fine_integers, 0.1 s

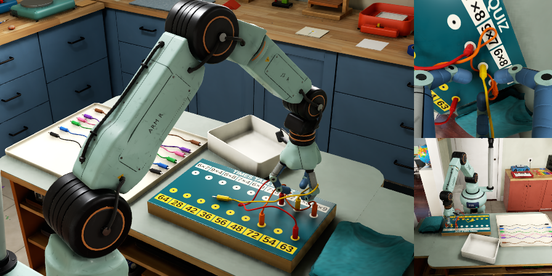R 488 -154 888, 1 0 -100, 51 -86 0, 35, tips 0 -25 133, 22 13 133, -22 12 133. Base. Camera -538 -620 1669, 71 51 -49, 57 -82 -2
48785,-15392,88793,30270,8350,108,3478,0,-2536,13263,2200,1277,13289,-2230,1211,13302,0,0,0

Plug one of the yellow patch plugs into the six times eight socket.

48682,-15402,93493,30284,8353,71,3499,0,-2532,13264,2192,1267,13296,-2229,1246,13296,0,-2,0
